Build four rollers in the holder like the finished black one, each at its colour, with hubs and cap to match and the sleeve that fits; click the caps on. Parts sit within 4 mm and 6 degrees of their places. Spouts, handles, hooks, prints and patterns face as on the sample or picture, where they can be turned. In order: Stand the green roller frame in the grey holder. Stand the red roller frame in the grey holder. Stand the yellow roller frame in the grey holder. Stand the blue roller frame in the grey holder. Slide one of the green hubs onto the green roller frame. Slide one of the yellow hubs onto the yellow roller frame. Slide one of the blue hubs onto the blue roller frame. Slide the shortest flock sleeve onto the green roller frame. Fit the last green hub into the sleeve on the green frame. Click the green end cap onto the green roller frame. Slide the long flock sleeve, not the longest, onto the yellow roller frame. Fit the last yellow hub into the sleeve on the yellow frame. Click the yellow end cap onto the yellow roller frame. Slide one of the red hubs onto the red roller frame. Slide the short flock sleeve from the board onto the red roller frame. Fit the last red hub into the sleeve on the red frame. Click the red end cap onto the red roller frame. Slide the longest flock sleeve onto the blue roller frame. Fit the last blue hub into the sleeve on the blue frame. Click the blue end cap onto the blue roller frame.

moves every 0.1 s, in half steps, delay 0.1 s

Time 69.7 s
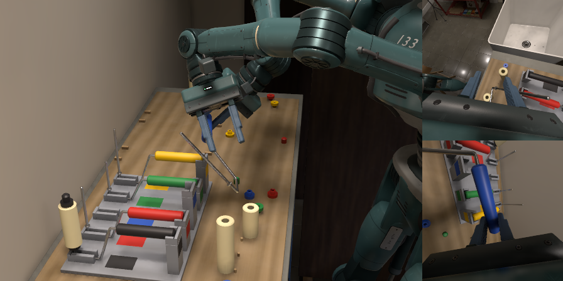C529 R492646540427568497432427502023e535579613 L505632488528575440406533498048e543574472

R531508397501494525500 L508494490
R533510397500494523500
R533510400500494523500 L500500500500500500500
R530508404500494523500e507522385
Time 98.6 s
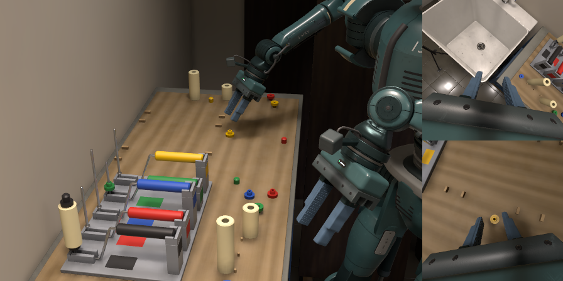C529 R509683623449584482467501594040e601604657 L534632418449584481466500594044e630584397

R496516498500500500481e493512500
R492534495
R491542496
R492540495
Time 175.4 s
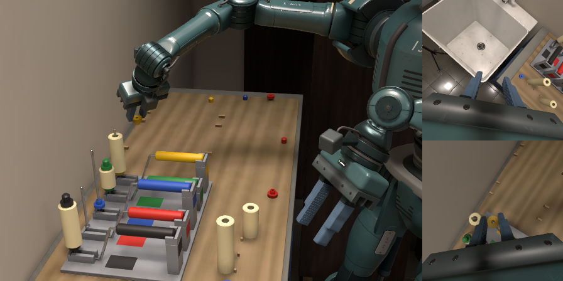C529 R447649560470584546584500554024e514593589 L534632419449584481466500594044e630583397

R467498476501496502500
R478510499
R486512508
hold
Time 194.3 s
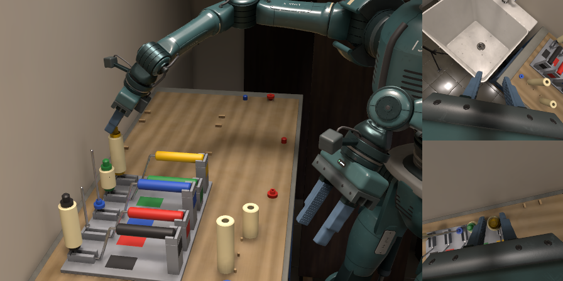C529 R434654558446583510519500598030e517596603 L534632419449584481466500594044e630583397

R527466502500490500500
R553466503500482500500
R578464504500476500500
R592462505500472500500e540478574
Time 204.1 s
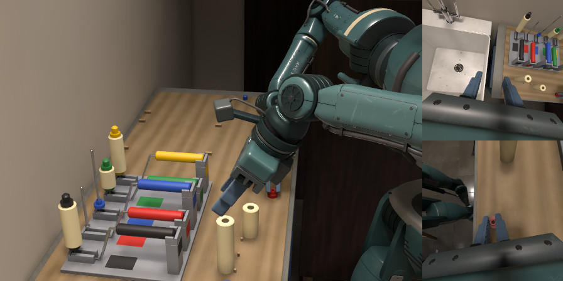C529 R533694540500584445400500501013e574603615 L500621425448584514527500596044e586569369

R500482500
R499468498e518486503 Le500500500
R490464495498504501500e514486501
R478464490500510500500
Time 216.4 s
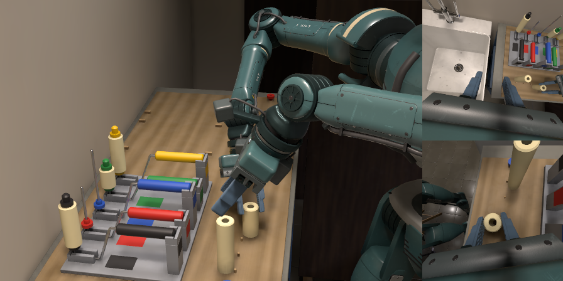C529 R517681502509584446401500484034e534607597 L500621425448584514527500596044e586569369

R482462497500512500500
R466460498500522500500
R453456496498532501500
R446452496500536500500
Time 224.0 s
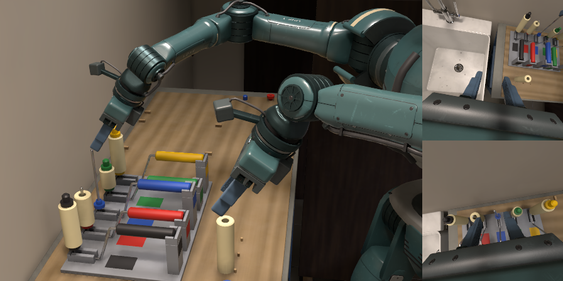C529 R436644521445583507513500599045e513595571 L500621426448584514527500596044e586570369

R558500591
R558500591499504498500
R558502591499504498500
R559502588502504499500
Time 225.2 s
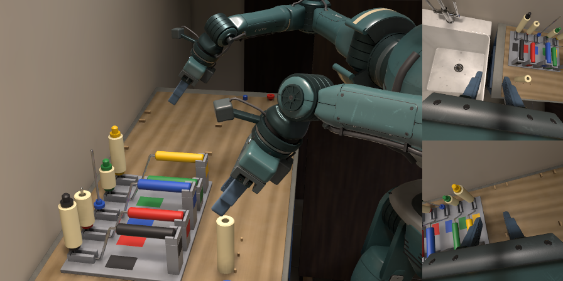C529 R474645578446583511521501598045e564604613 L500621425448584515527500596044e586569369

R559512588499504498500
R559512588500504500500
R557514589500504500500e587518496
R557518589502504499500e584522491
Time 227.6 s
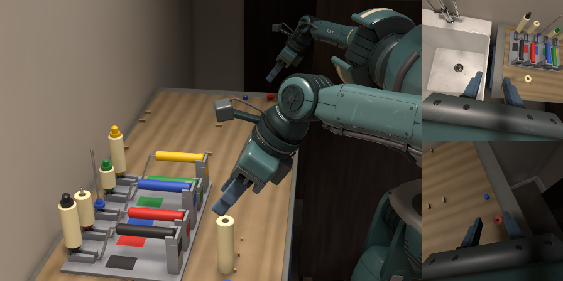C529 R546679685448583518535502594045e607624608 L501621425448584514527500596044e586569369

R502524503
hold
R502502499
hold
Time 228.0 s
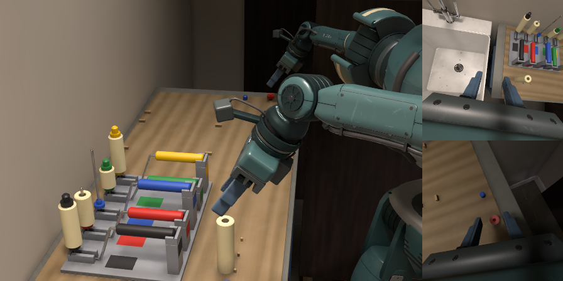C529 R546683686448583518535502594045e605626608 L500621425448584514527500596044e586569369

hold
hold
R497514502
R492530502
R489540502
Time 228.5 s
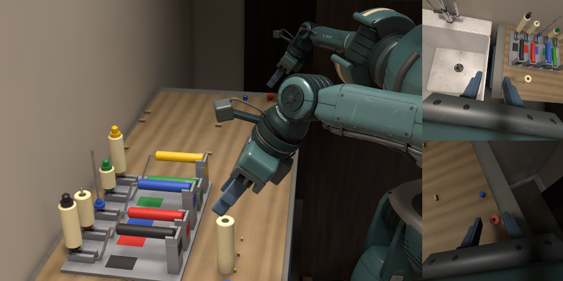C529 R546684686448583519535501593045e604627608 L501621425448584514527500596044e586569369

R492540502499500498500
R495534503
R498526501
R500514500
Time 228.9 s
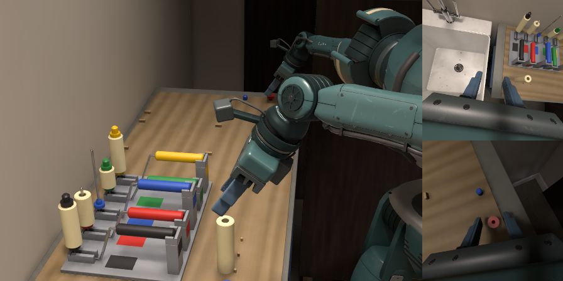C529 R544693686448584518535502594045e599630608 L500621425448584514527500596044e586569369

hold
R499500498
R499500498500500500460
R500500500502500499460
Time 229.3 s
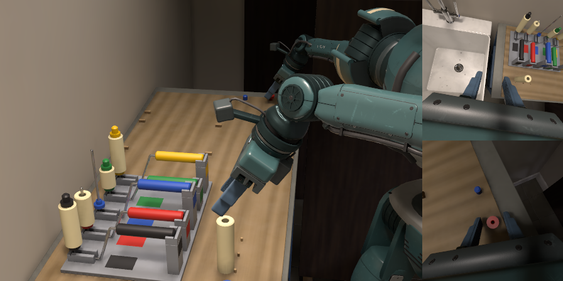C529 R544694686448584518535502594045e598631608 L500621425448584514527500596044e586569369

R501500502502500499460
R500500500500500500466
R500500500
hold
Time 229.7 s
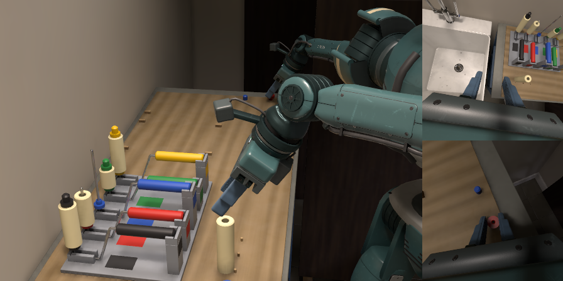C529 R544694686449584519535501594024e598631608 L500621425448584514527500596044e586569369

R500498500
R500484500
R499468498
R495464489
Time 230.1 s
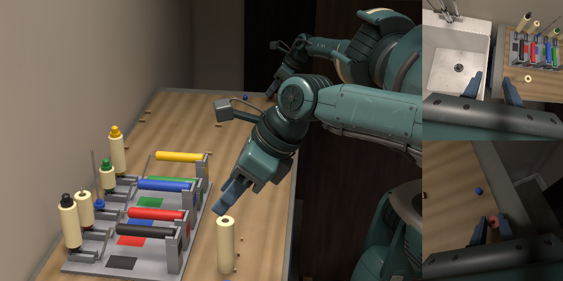C529 R544692686449584519535501593024e599630608 L500621425448584514527500596044e586569369

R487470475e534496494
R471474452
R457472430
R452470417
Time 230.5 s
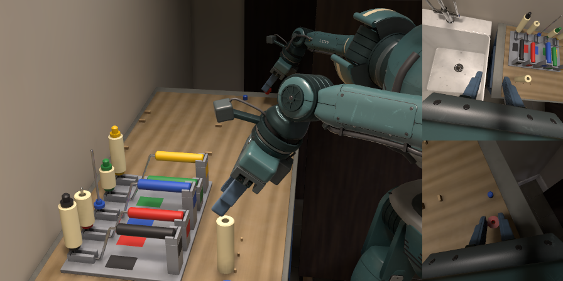C529 R539685679449584519536501593025e607628607 L500621426448584514527500596044e586570369

R447472410
R446472409e526486493
R446470409e518486496
R445468410e509486499
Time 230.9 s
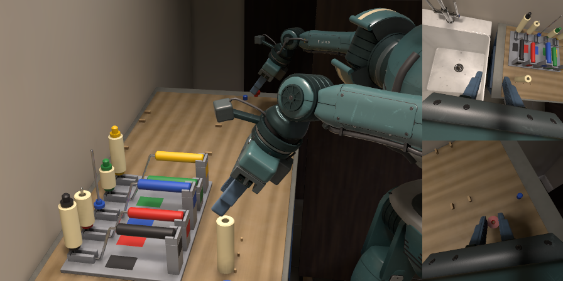C529 R529679660449584519536501593024e615624605 L500621425448584514527500596044e586569369

R446470409e500484504
R447470410e494490506
R447470410
R446470411
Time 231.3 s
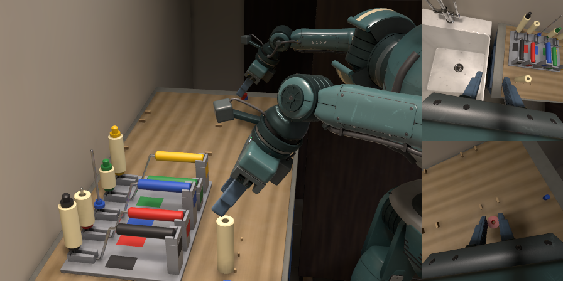C529 R517672641449584519536501593024e616621605 L500621425448584514527500596044e586569369

R446470411
R447472410e463498516
R447472410e458502516
R447472410e445500517
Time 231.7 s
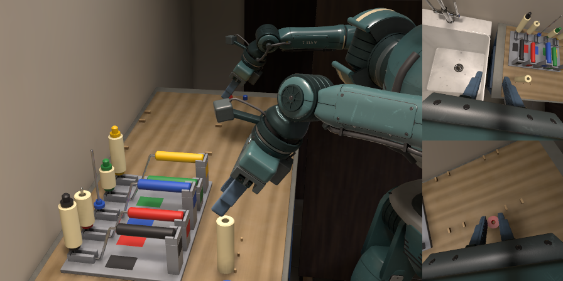C529 R505666621449584519536501593024e610619609 L500621425448584514527500596044e586569369

R447474410
R446478409
R445480410
R445480407e411482512
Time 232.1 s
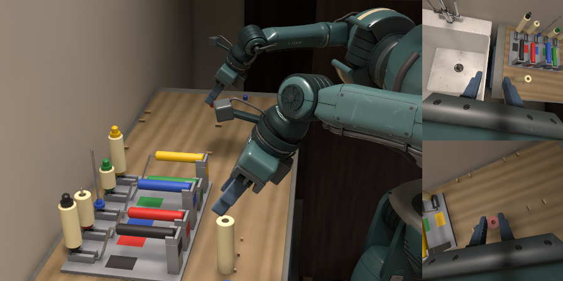C529 R494660602449584519536501593024e596617613 L500621425448584514527500596044e586569369

R445482407e403478506
R446486409e398470499
R445488407e394460492
R445490407e392458481
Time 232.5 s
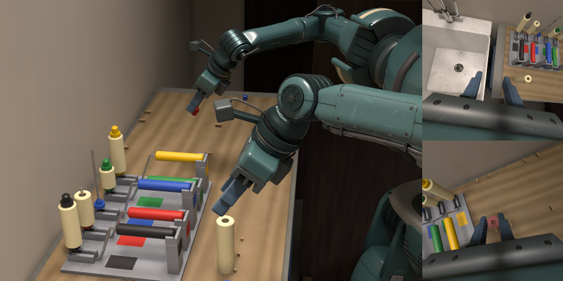C529 R482656582449584519536500593024e575612614 L500621425448584514527500596044e586569369

R447494406
R445494407
R447498406
R447498406
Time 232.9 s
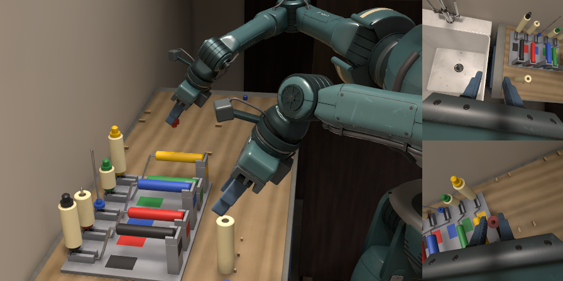C529 R470655562449584519536500593024e550601608 L500621425448584514527500596044e586569369

R445498407
R445498407
R447498406
R447498406
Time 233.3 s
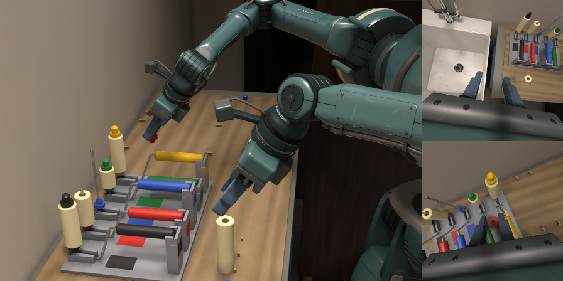C529 R458654542449584520536500593024e530594593 L500621425448584514527500596044e586569369

R445498407e439480411
R444498405
R447496406
R447498406
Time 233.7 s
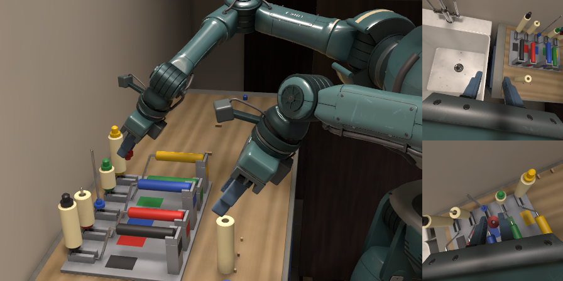C529 R445654522449584520536500593024e516590574 L500621425448584514527500596044e586570369

R447498410
R454498420
R460502435
R465508463
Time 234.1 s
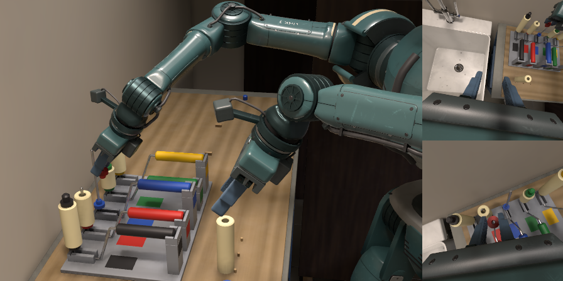C529 R435653504449584520536500593024e508592553 L500621425448584514527500596044e586570369

R473516486
R486512499
hold
hold
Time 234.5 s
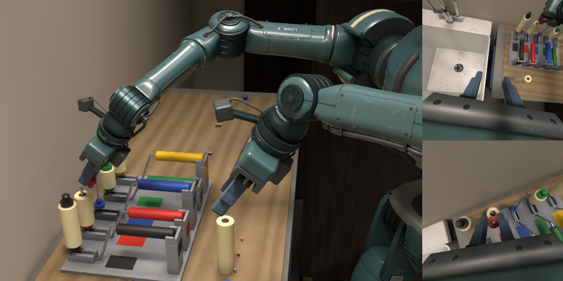C529 R430655501449584519536500593024e506595545 L500621426448584514527500596044e586570369

hold
hold
R497500502
R492500502
R490500504
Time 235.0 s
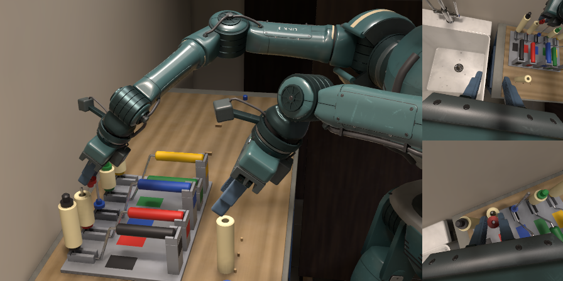C529 R430655501449584519536500593024e506594545 L500621425448584514527500596044e586570369

R490500504
R490502504
R489502502
R489500502
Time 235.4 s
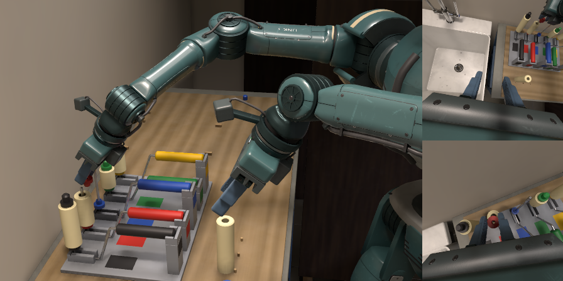C529 R428655501449584519536500593024e506595544 L500621425448584514527500596044e586570369

R490500504
R490502504
R489502502
R491504501
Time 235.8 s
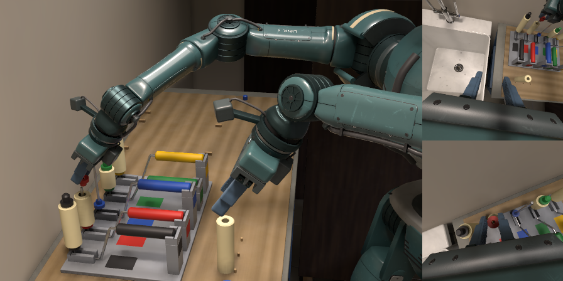C529 R426656502449584519536500593024e506596543 L500621425448584514527500596044e586570369

R494506501
R497510502
R498510501
R500510500
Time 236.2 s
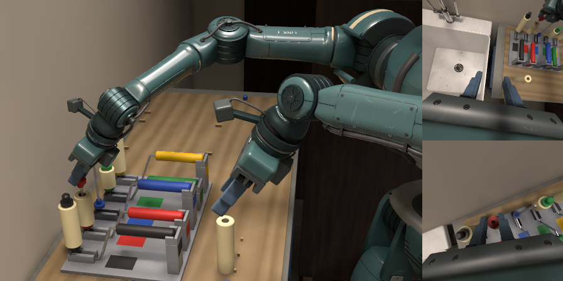C529 R424657502449584519536500593024e506597542 L500621425448584514527500596044e586570369

R500512500
R498514501
R498510501
R500510500
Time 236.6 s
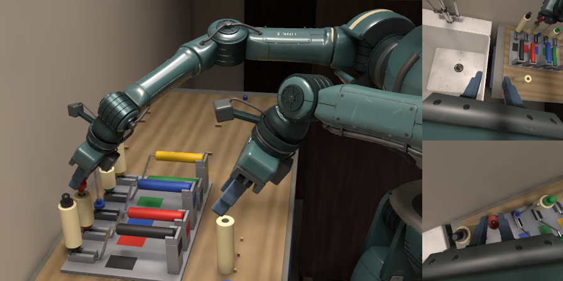C529 R424659502449584519536500593024e506598542 L500621425448584514527500596044e586570369

R500510500
R500512500
R500512500
R500512500
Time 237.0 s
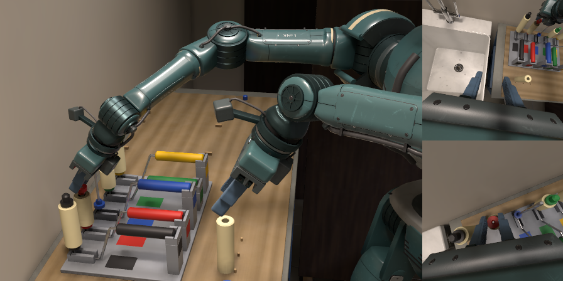C529 R424662502449584519536500593024e506599541 L500621425448584514527500596044e586570369

R500512500
R501516502
R501518502
R500520500
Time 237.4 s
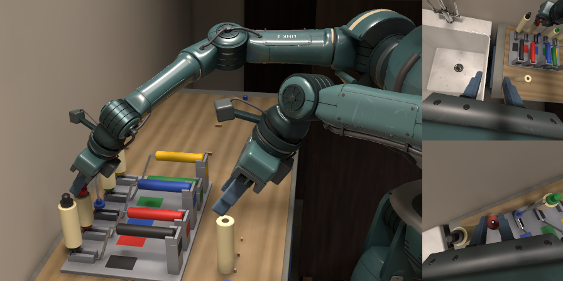C529 R424663502448583519536500593024e506600541 L501621425448584514527500596044e586570369

R500522500
R500522500
R501524502
R501526502
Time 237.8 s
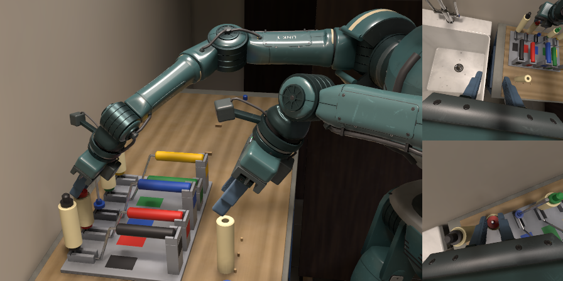C529 R424664502448583519536501593024e506601541 L501621425447584514527500596044e586570369

R498502501500500500500
R499502503501500497500
hold
hold
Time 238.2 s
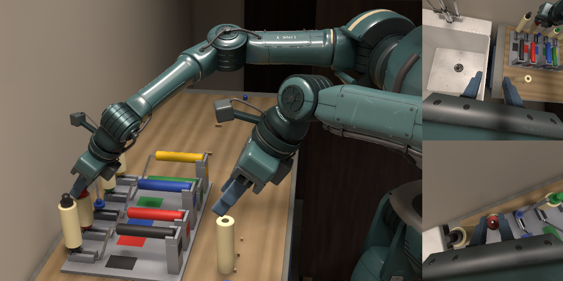C529 R424664502448583519536501593024e506601541 L500622425448584514527500596044e586570369

hold
hold
R500502500499500498515
hold
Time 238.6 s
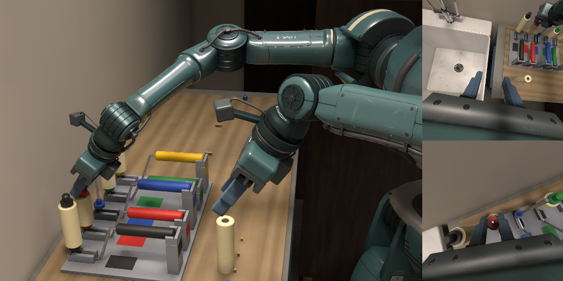C529 R424664503448583520536500593024e506601541 L501621425448584514527500596044e586570369

hold
hold
R500496500
R500482500
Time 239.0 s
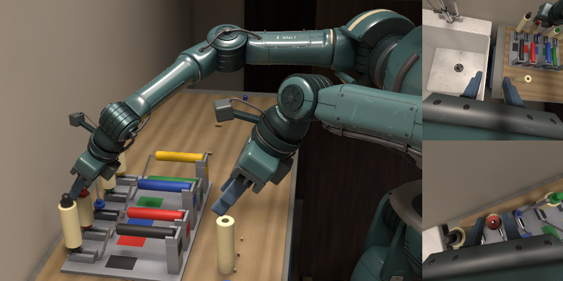C529 R424664503449584519536500593039e506601541 L500621425448584514527500596044e586570369

R501464502
R505458504
R512462512500504500500
R527476528500512500500
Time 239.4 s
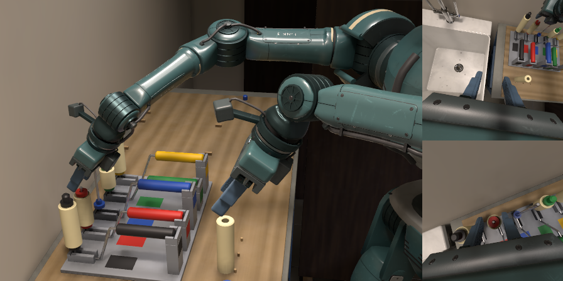C529 R424658503449584519536501593039e506598543 L500621425448584514527500596044e586570369

R547492546502522499500
R566498563502528499500
R577498572500532500500
R580498578500534500500
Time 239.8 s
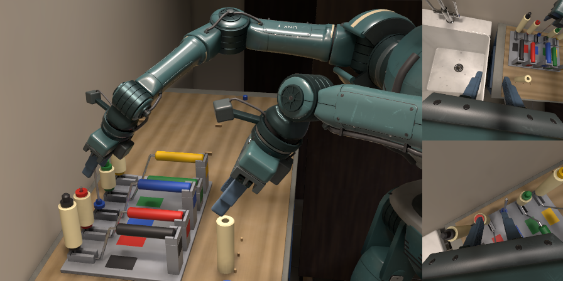C529 R434655512452584526548500587039e508594553 L500621425448584515527500596044e586570369

R580500578502534499500e524484565
R582500576502534499500
R582498576499534498500
R583500578499534498500
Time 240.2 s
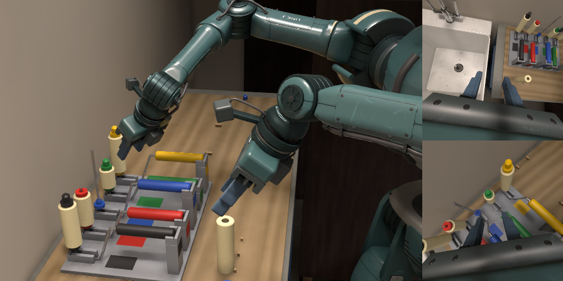C529 R452655528460584537568500573039e513591568 L500621425448584515527500596044e586570369

R583502578502536499500
R582506576502536499500
R583508574502534499500
R584512575501534497500e545512559
